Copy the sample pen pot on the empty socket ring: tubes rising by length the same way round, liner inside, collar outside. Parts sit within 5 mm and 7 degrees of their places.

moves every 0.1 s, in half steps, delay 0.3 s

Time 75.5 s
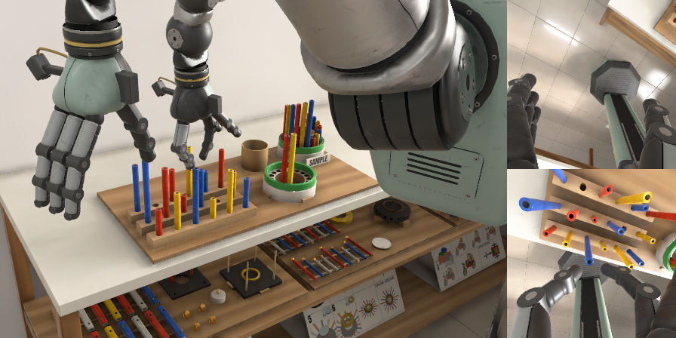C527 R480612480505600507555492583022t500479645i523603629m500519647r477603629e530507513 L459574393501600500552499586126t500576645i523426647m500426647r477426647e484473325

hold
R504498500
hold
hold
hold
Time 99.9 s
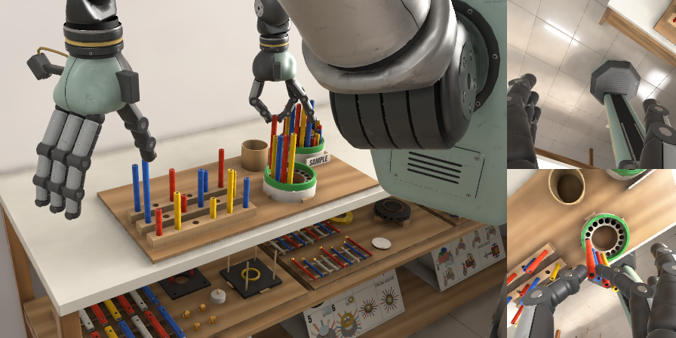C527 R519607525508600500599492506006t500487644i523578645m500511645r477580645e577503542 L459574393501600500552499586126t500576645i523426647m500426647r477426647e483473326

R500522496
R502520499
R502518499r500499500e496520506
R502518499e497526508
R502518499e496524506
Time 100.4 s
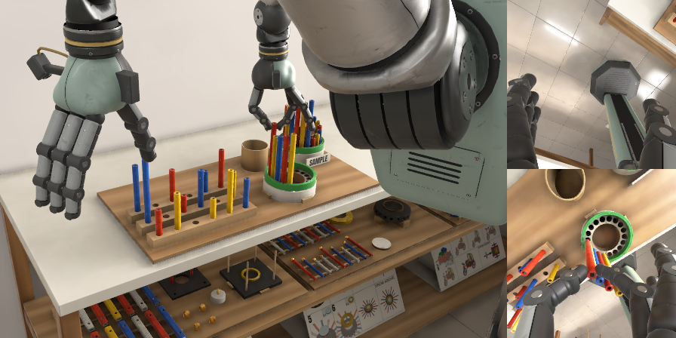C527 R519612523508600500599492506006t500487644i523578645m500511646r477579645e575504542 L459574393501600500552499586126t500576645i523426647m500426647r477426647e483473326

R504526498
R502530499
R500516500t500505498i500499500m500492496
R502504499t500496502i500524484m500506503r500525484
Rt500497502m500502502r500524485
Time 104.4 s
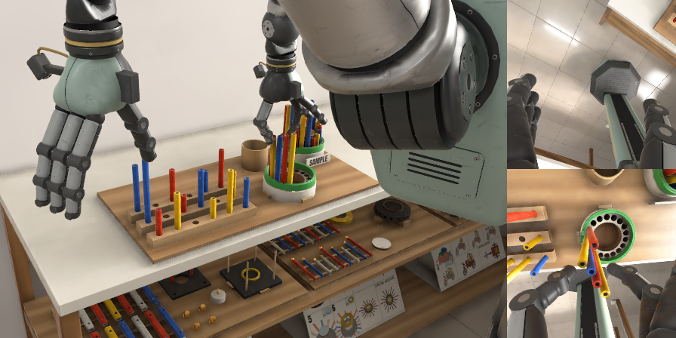C527 R522615517507600504582492556037t500472645i523601630m500527646r477602629e574507543 L459574393501600500552499586126t500576645i523426647m500426647r477426647e484473326

R504500505
R507498506
R507498506
R505500507
R505498507
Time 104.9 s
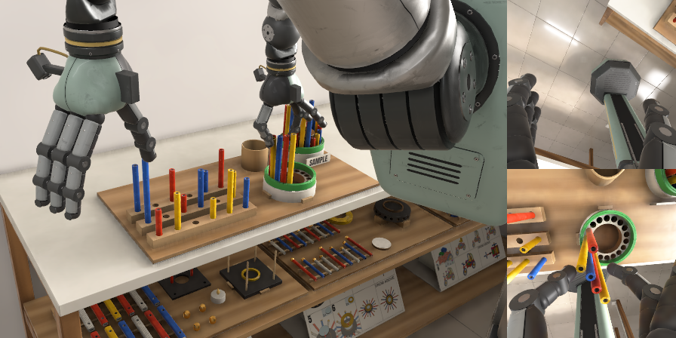C527 R522616518507600504582492556037t500472645i523601630m500527646r477602629e574508543 L459574393501600500552499586126t500576645i523426647m500426647r477426647e484473325

R505498507
R504498505
hold
hold
hold
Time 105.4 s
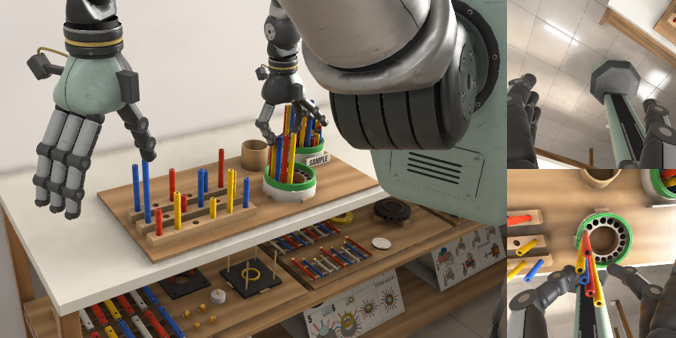C527 R524616520507600504582492556037t500472645i523601630m500527646r477602629e576508544 L459574393501600500552499586126t500576645i523426647m500426647r477426647e484473325

hold
hold
R501492497t500503500m500497500
R500484496t500504500m500495500
R498472494t500504500
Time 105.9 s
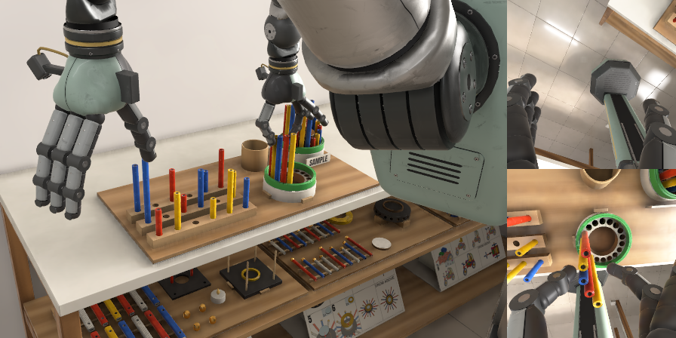C527 R524616520507600504582492556037t500472645i523601630m500527646r477602629e576508544 L459574393501600500552499586126t500576645i523426647m500426647r477426647e484473326

R493462494t500504500m500495500
R485460491500502500500t500504500m500496500
R478466487500506500500t500502500i500501499m500497499r500500501
R463476483500510500500t500505499i500499501m500492498r500497503e463480483
R445484477500514500500t500502500i500501499m500499500r500501500
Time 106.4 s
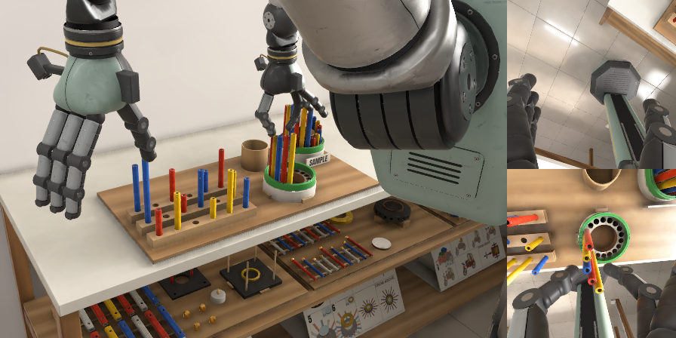C527 R522610519507600504582492556027t500476645i523601630m500521646r477602629e577506543 L459574393500600500552499586126t500576645i523426647m500426647r477426647e484473326

R430492470500520500500t500502499m500497499r500499501
R416500463500524500500t500500501i500502498m500503502r500501499
R406502460500524500500m500502501
R405502459498524501500i500503497r500503498
R408502460499524503500
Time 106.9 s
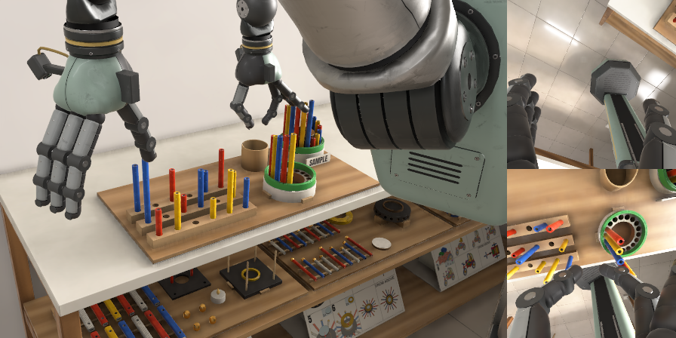C527 R505605512507600504590492542019t500480644i523601631m500517646r477601631e560502536 L459574393500600500552499586126t500576645i523426647m500426647r477426647e483473326

R408502460501526502500r500502498
R408502460501526502500e420516435
R406504460501524502500e424516429
R407504462501524502500
R414504464501524502500
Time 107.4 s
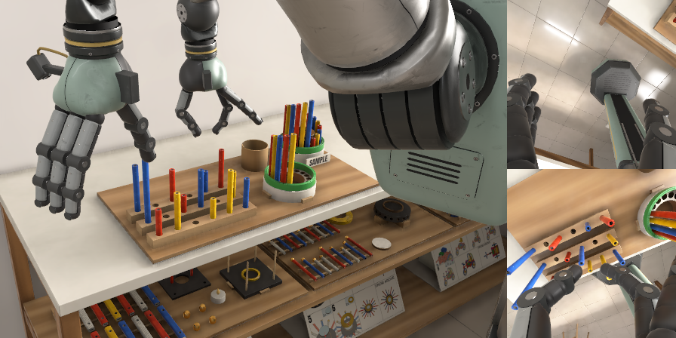C527 R481606502508600502597492521021t500479645i523600631m500519647r477603629e542505525 L459574393500600500552499586126t500576645i523426647m500426647r477426647e484473325

R427508469501522502500
R440512475501516502500
R456522481499512503500
R469530487499510503500
R480540493
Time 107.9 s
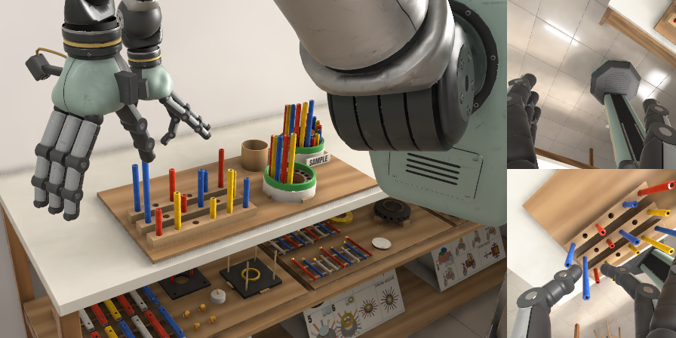C527 R457608493508600501600492500021t500479645i523600631m500519647r477603629e523512505 L459574393501600500551499586126t500576645i523426647m500426647r477426647e484473325

R488548496500502500500
R495542498
R501530497
R504514500
hold
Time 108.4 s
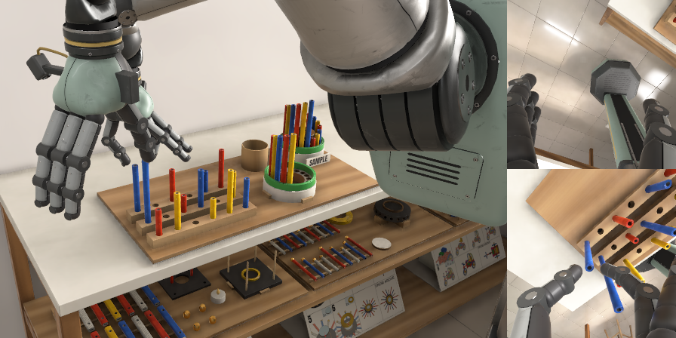C527 R449618490508600500599492494021t500479645i523600631m500519647r477603629e515522494 L459574393501600500552499586126t500576645i523426647m500426647r477426647e484473325

hold
hold
R503498501
hold
Rt500504500i500502498m500497500
Rt500506500m500495500
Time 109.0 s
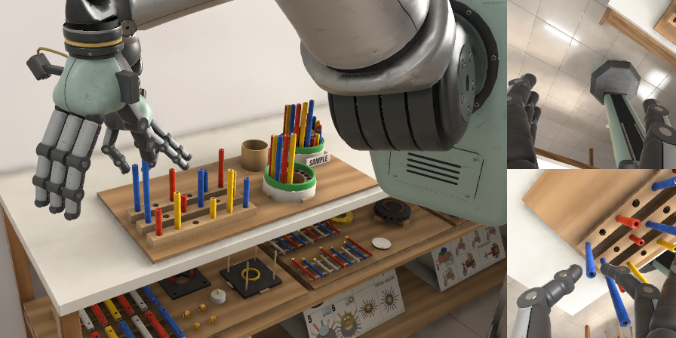C527 R449621490508600500600492494021t500479645i523600631m500519647r477603629e515524493 L459574393501600501552499586126t500576645i523426647m500426647r477426647e484473325

hold
R503498501t500506500m500495500
Rt500502499m500498499
Rt500505498i500502498m500493497r500498502
Rt500508497i500499501m500488495r500494505
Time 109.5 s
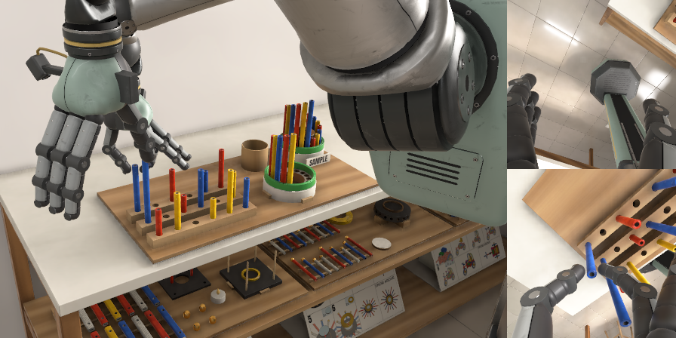C527 R449621490508600500600492494014t500484645i523600632m500515647r477603629e514524493 L459574393501600501551499586126t500576645i523426647m500426647r477426647e484473325

Rt500511496i500496504m500484494
R504486500i500494505r500494505
R504464500i500493505m500486494r500494505
R505438502t500509496i500493505r500494505
R508418503r500493505
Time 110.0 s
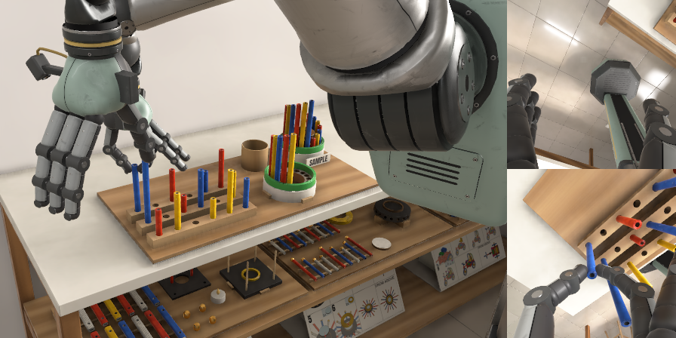C527 R448621490508600500600492494006t500487644i523598633m500512646r477599633e514525493 L459574393501600501552499586126t500576645i523426647m500426647r477426647e484473325

R513418506i500495503
R523430508e517450510
R535444516i500497502r500496502e527446524
R547456526i500496502r500496502
R564466535500502500500r500495503
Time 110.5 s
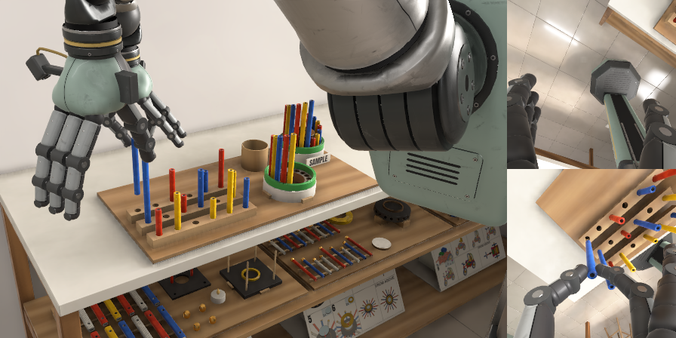C527 R449605490507600500600493494006t500487644i523589640m500511646r477590639e517514495 L459574393501600501552499586126t500576645i523426647m500426647r477426647e484473325

R578472544i500498501r500495503
R587476549i500497501e568456565
R594476550e574456561
R593476549499502498500e575470558
R594478550i500496501
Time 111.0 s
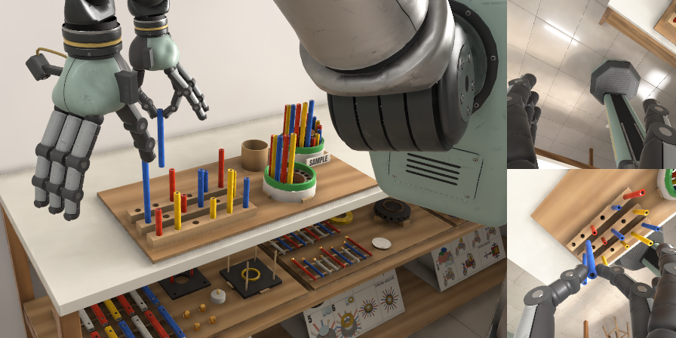C527 R463594498507600500600493493006t500487644i523583643m500511646r477584643e529502509 L459574393501600501552499586126t500576645i523426647m500426647r477426647e484473325

R589478550
R592478551
R589478550502502499500
R589478550
R585480543e580492528
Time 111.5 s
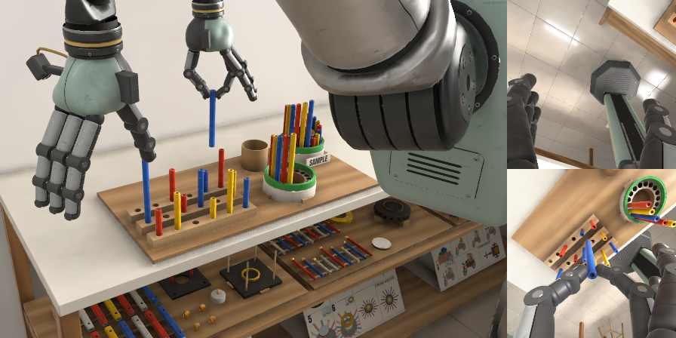C527 R488588511507600500599493492006t500487644i523578645m500511646r477582644e552493526 L459574393501600501551499586126t500576645i523426647m500426647r477426647e484473325

R574484539499502498500e568496520
R558494531e552504516
R544506523e536510514
R534518519e525512514
R525530514
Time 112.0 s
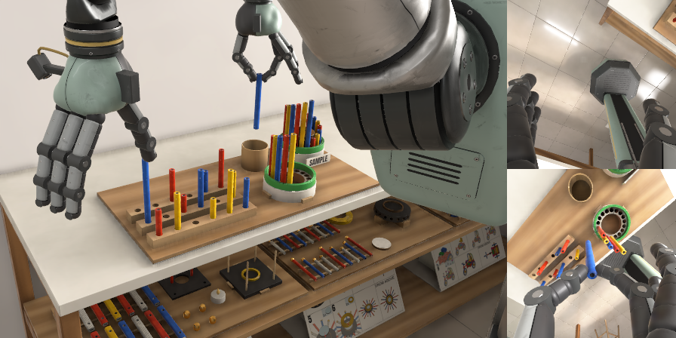C527 R511583524507600500599493491006t500487644i523577645m500511646r477582644e576491536 L459574393501600501552499586126t500576645i523426647m500426647r477426647e484473325

R518546508
R512564504
R504572500
R502572499
R500558500
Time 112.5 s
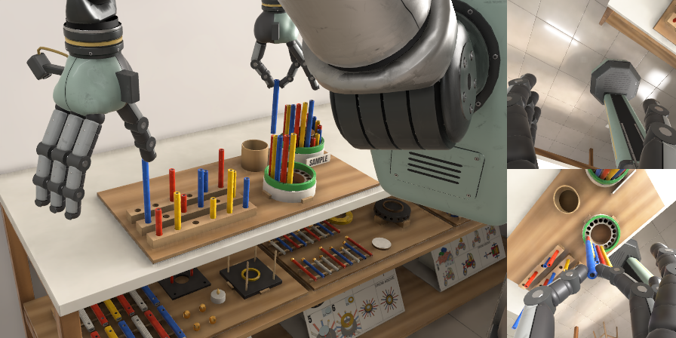C527 R519590528508600499599492490006t500487644i523577645m500511646r477582644e583495540 L459574393501600500552499586126t500576645i523426647m500426647r477426647e483473326

R502542499
R504524498
R503510497
hold
hold
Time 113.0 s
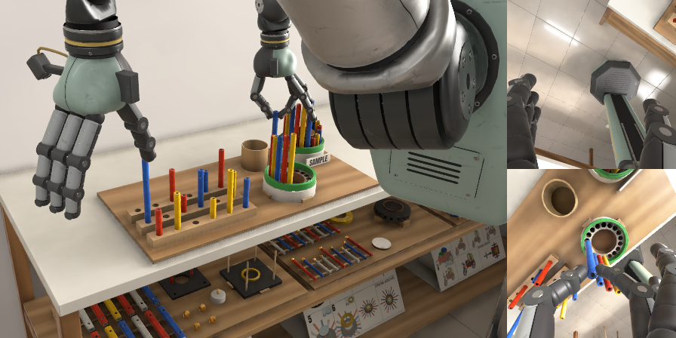C527 R520608529508600500599492490006t500487644i523577645m500511646r477582644e579504543 L459574393501600500552499586126t500576645i523426647m500426647r477426647e484473325

R500502494
R498508490
R499518492
R501524497
R502522499
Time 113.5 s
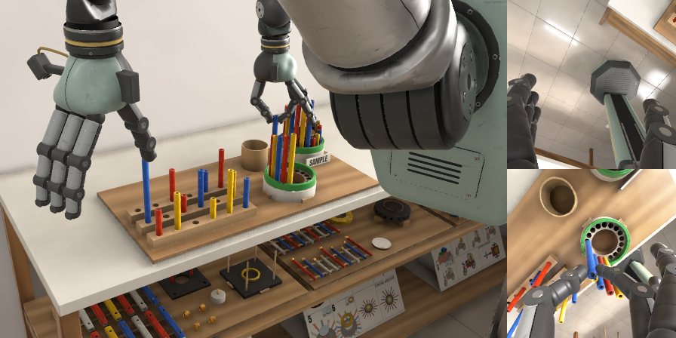C527 R520609528508600500599492490006t500487644i523577645m500511646r477582644e579505543 L459574393500600500552499586126t500576645i523426647m500426647r477426647e484473325

R502518499
R502516499
R502518499e496524506
R502522499e497536510
R502526499e494530507
